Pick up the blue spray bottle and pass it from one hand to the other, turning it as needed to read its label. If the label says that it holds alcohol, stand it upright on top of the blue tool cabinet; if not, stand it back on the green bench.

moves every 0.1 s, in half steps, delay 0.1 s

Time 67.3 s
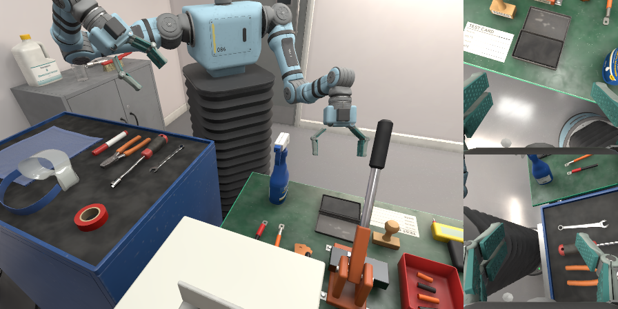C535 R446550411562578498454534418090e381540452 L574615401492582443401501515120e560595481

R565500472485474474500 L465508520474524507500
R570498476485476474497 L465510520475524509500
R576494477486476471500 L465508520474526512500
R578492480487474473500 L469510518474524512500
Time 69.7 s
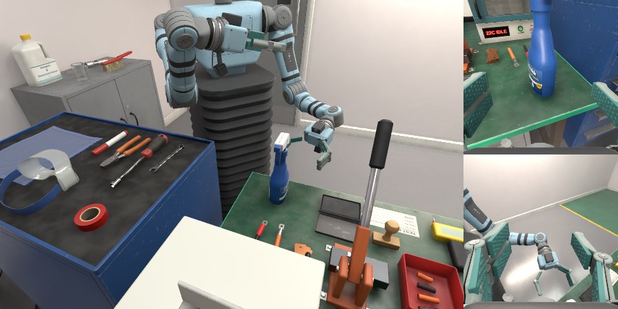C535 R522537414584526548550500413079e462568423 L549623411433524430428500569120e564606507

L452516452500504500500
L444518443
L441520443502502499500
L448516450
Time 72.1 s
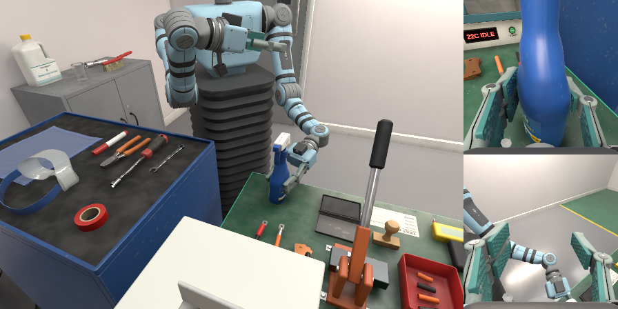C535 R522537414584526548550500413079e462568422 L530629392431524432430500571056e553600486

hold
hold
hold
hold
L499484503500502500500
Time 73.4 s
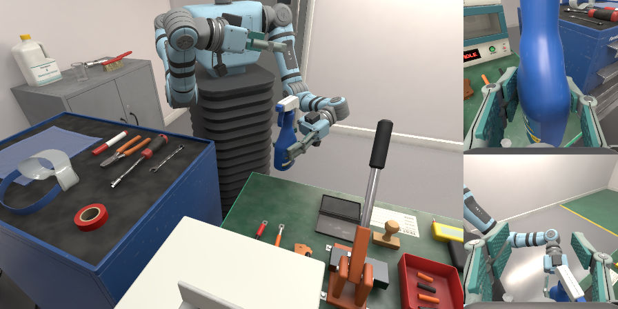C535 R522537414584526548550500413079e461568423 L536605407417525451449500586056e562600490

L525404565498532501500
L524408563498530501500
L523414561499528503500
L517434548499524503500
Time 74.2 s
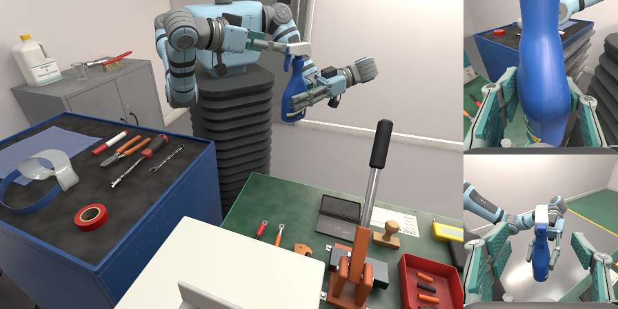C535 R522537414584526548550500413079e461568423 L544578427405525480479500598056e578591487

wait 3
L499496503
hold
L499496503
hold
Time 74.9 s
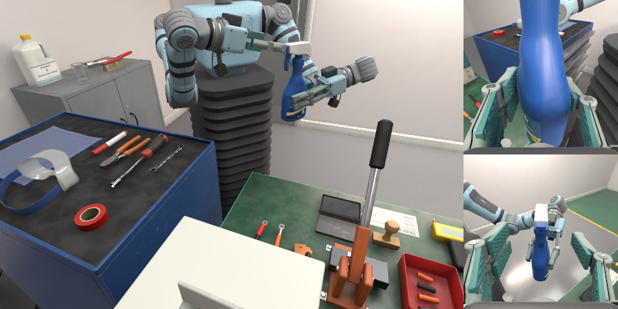C535 R522537414584526548550500413079e461568423 L544577427405525480480500598056e578591487

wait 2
R513502508500500500495
R528506518500500500489
R548512531
R560516537500502500495
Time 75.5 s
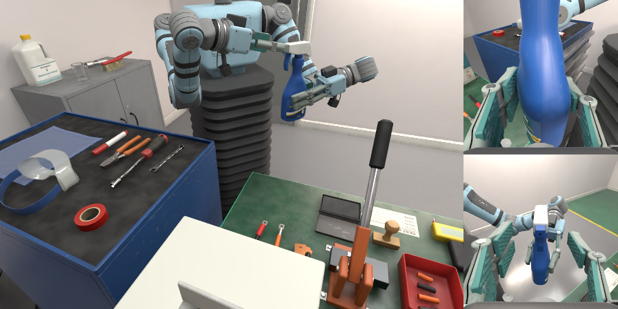C535 R526538416584526548550500413068e464569424 L544577427405525480480500598056e578591487

R559516536
R548514531
R534510523
R523508516
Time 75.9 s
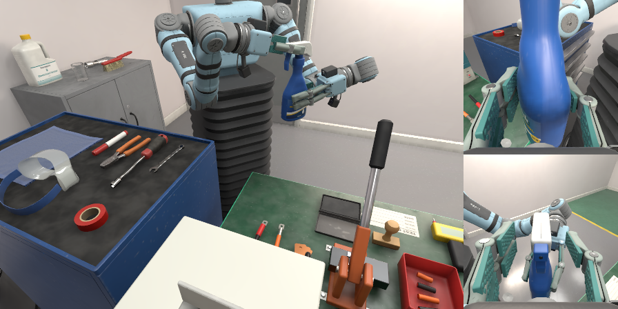C535 R538541423584526548549500413065e474573430 L544577427405524480480500598056e578591487

R513504508
hold
hold
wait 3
R497498502
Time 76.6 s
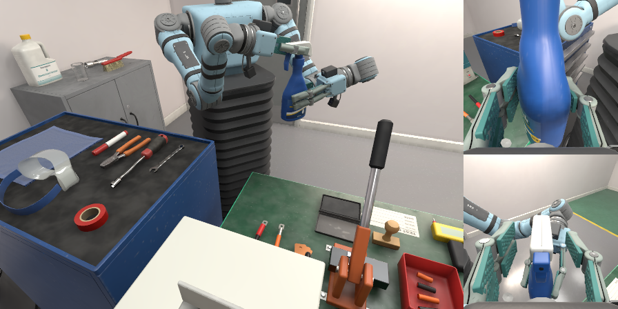C535 R540542424584526548549500413065e478574432 L544577427405525480480500598056e578591487

hold
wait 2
R499500503500500500460
R499500503500500500460
R498500501500500500460
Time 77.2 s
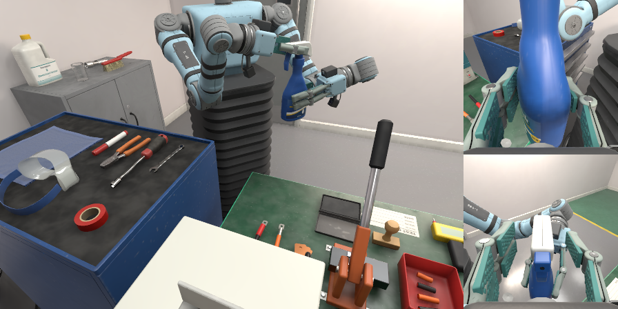C535 R540542424584526548549500413065e478574432 L544577427405525480480500598056e578591487

R498498501500500500460
R498498501500500500461
hold
hold
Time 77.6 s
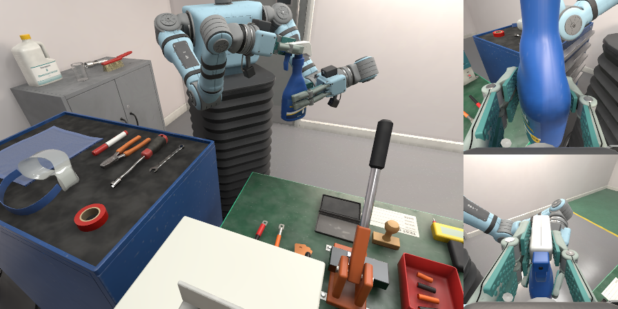C535 R540542424584526548549500413025e477574432 L544577427405524480480500598056e578591487

hold
hold
hold
hold
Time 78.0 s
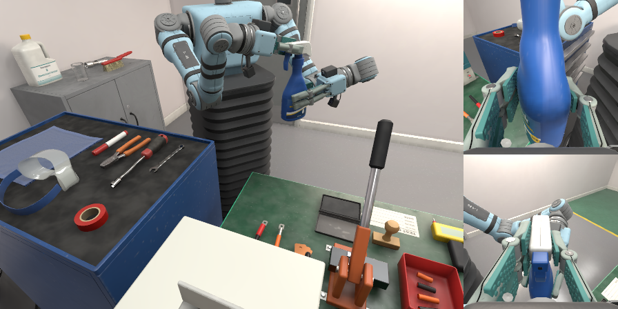C535 R540542424584526548549500413024e477574432 L544577427405524480480501598055e578591487

hold
L498500501501500502536
hold
hold
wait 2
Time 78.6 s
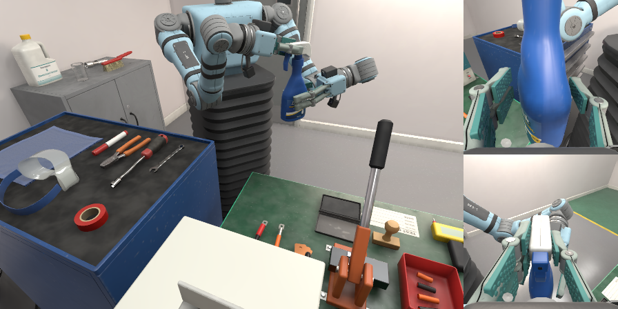C535 R540542424584527548549500413024e478574432 L544577427405524480480500598082e578591487

hold
L506498501500500500528
L517496504
R492498505502498499500 L538494507
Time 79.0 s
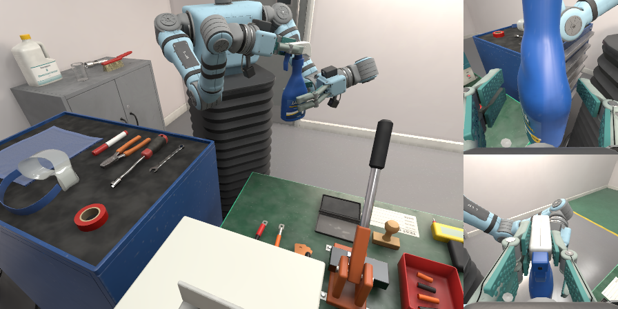C535 R540542424584526548549500413024e478574432 L544577427405524480480500598093e578591487

R477496512502494499500 L563492509499498503500
R453492526499488498500 L573488505500498507500
R428490540499482498500 L568486499499498513500
R412490548499480498500 L552486492497498514500
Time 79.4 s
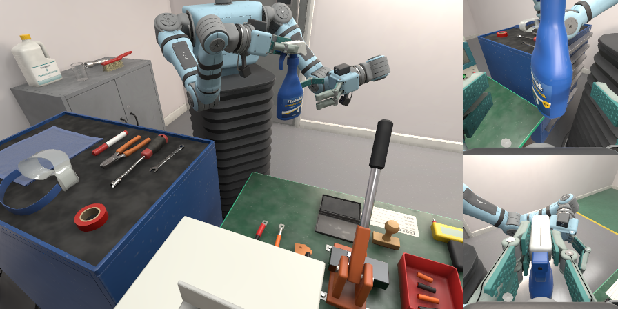C535 R535541427582526551552501415024e475575431 L555576428405522480479500598120e586587489

R409490547499478498500 L528490491498498511500
R424490540499480498500 L510494493499498506500
R448492529501484497500
R471496519
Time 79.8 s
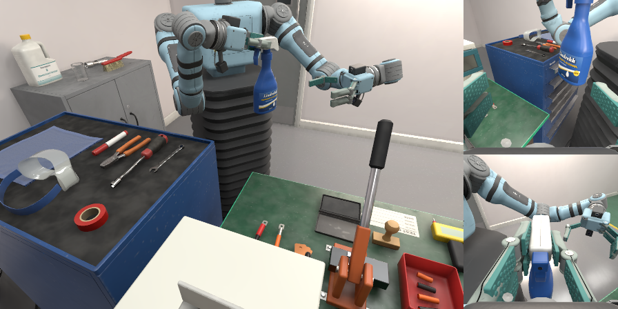C535 R518540435575527561563501422024e464577428 L563574427403514479478499598120e589583488

R491496508499496498500
R498496501499498498500
R500496500 L500500500
R498498501
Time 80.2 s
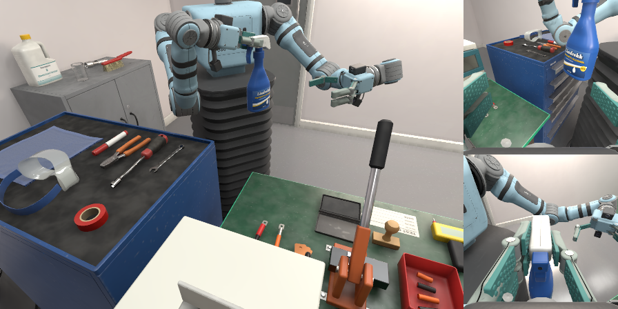C535 R514539437572526564566500425024e462577427 L563574427403514478478499598120e589583489

R490496495502502499500
R477492479502506499500
R458490458502512499500
R438488438499518498500
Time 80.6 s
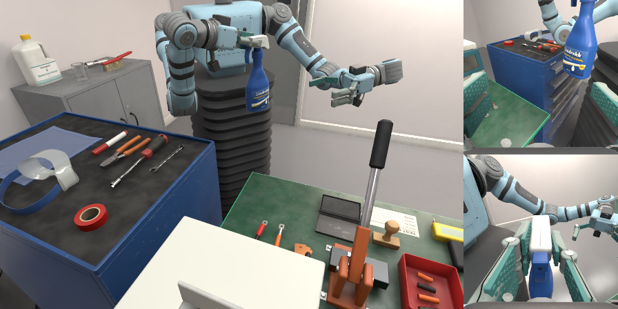C535 R513539436574526563565500424024e459577427 L563574426403514478478499598120e589583488

R424488423499524498500
R419490419502526499500
R418492422502528499500
R418494422502530499500
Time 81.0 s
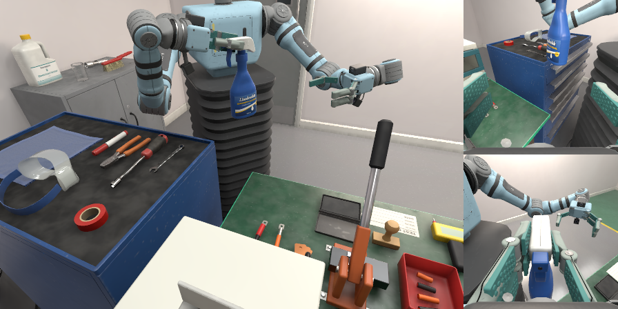C535 R499537421582526551553500415024e438572423 L563574426403514478478499598120e589583488

R419496424500530500500
R417500423502532499500
R416506426502534499500
R416512426502538499500
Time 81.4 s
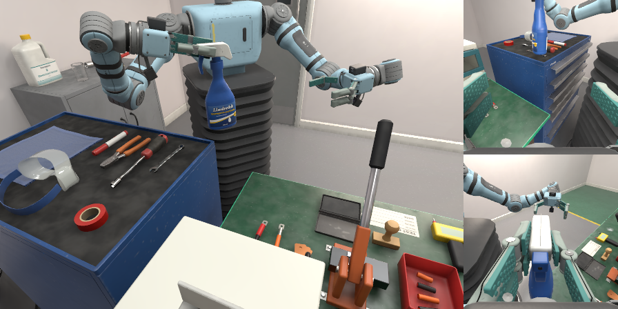C535 R482536405591526532533500406024e419566425 L563574426403514478478499598120e589583488

R413512425500540500500
R412512426501540502500
R413510428503540501500
R413508425502540499500
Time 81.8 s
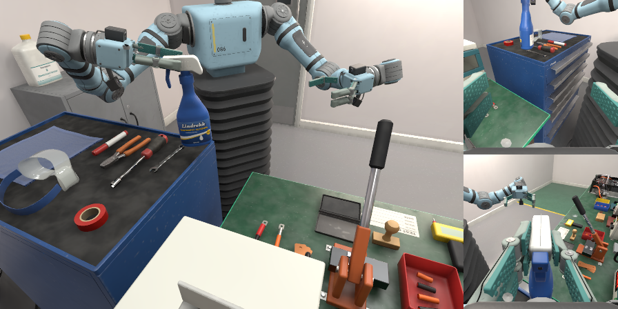C535 R464539389596525507507500400024e404562432 L563574426403514478478499598120e589583488

R415504424500540500500
R414500422500540500500
R414504422502542499500
R415512424502540499500
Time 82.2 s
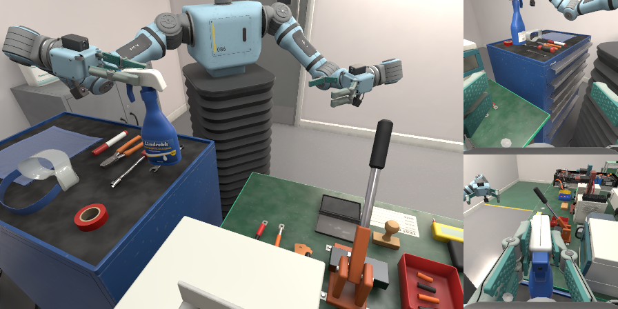C535 R446540373595526481480500402024e397557435 L563574426403514478478499598120e589583488

R434528443500532500500
R464544471500518500500
R489550490502508499500
R498542501
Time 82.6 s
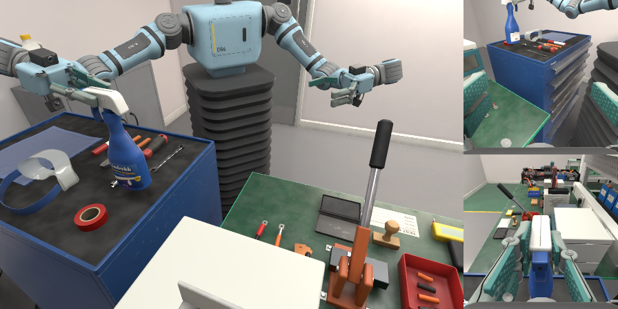C535 R433546361589525461460499408024e395556437 L563574426403514478478499598120e589583488

R501530504
R501520504
R501512502
R501506502
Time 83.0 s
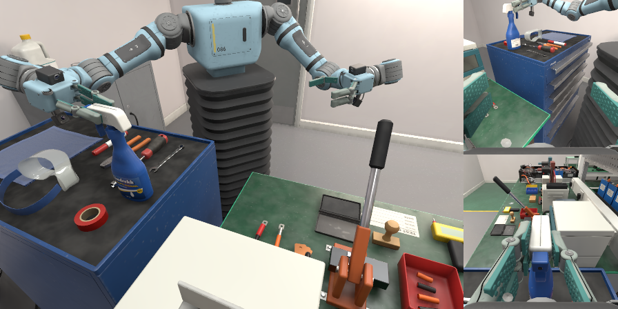C535 R433553361588525460459500409024e394559440 L563574426403514478478499598120e589583488

hold
hold
hold
R500506500500500500540
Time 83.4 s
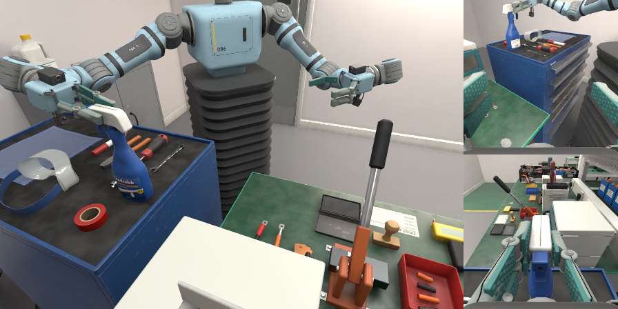C535 R433554361588525460459500409024e394559440 L563574427403514478478499598120e589583488

R500506500500500500540
R500504500500500500539
R500500500
hold
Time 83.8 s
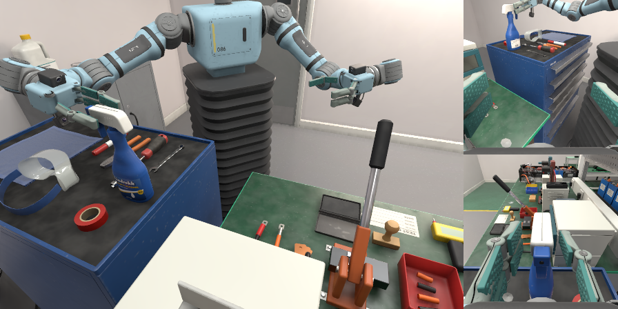C535 R433554361588525460459500409058e393559440 L563574426403514478478499598120e589583488

hold
R497490502500500500540
R489472505500500500540
R479444511500500500540
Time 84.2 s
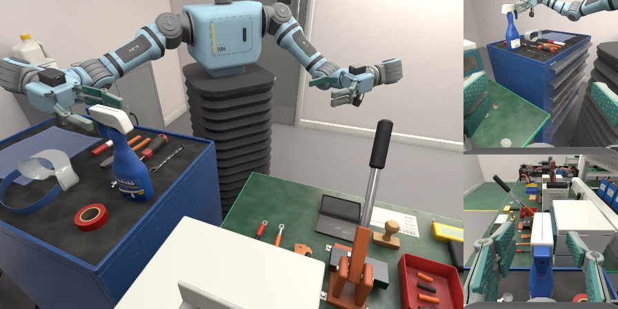C535 R433554361588525460459500409073e393559440 L563574426403514478478499598120e589583488

R468416516502500499531
R464402518501500497500
R464396521
R469410518
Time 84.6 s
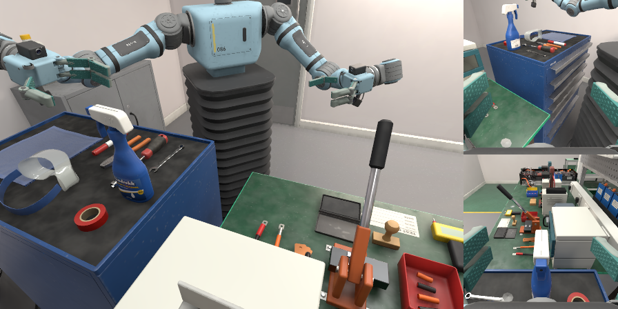C535 R427539364588525460459501409120e393551438 L563574426403514478478499598120e589583488

R479436511499502498500
R489464505
hold
hold
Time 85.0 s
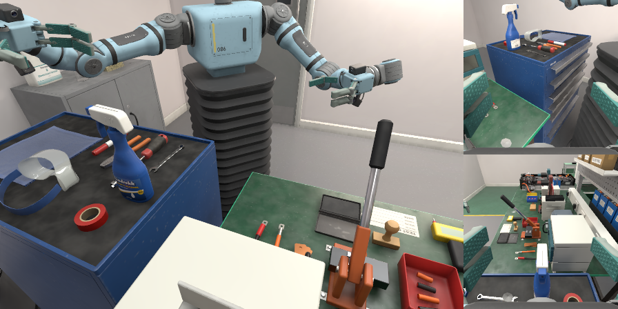C535 R422525367588525459458501409120e394544435 L563574426403514478478499598120e589583488

hold
hold
hold
hold
R502498499
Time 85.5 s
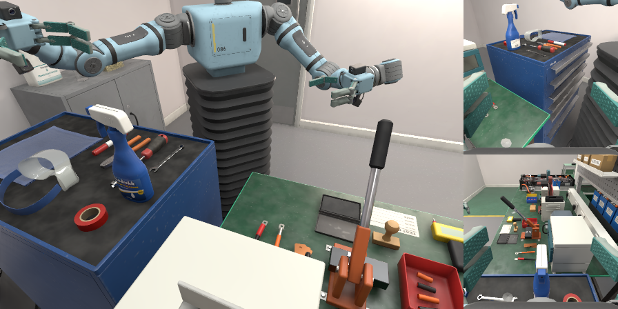C535 R422525366588524459458501409120e394544435 L563574426403514478478499598120e589583488

hold
hold
hold
hold
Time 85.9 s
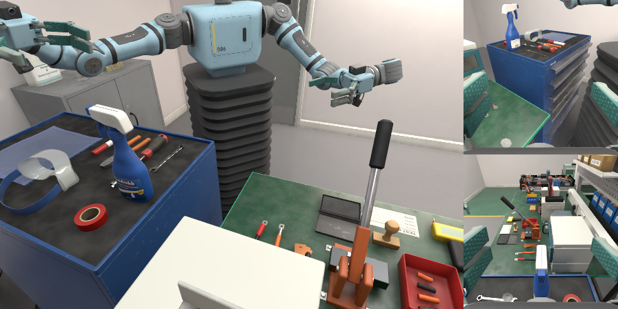C535 R422525366588524459458501409120e395543434 L563574426403514478478499598120e589583488

hold
hold
hold
hold
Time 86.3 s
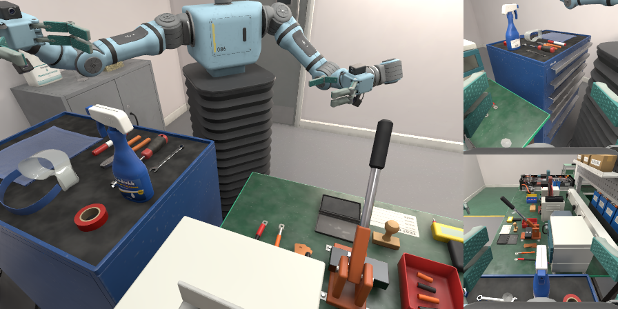C535 R422525366588524459458501409120e395543434 L563574426403514478478499598120e589583488

hold
hold
hold
hold
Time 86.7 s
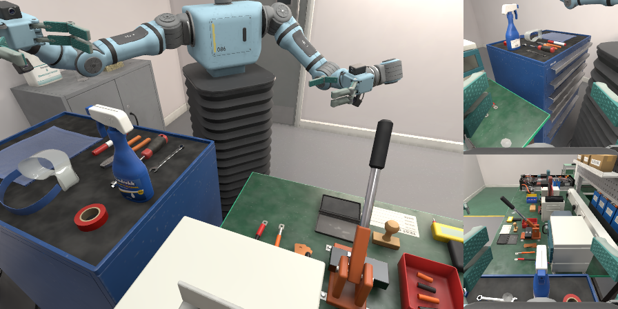C535 R422525366588524459458501409120e395543434 L563574426403514478478499598120e589583488

done
